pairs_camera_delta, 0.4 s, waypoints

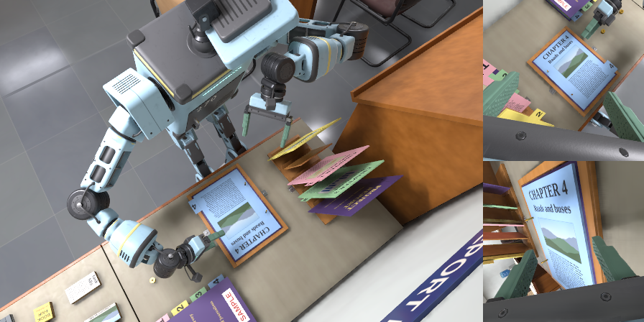R -90 281 1115, 68 -18 71, -46 65 61, 72. L 67 -71 935, -14 86 49, -92 -29 24, 110. Base. Camera 1195, -2 -43 -90

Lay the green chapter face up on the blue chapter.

R: position x=+18 y=-22 z=-54 rotation rx=-4.3 ry=+5.3 rz=-5.4 grip=-11 | L: position x=+1 y=-1 z=+0 | base forward=+0 left=+0 turn_left=+0.0
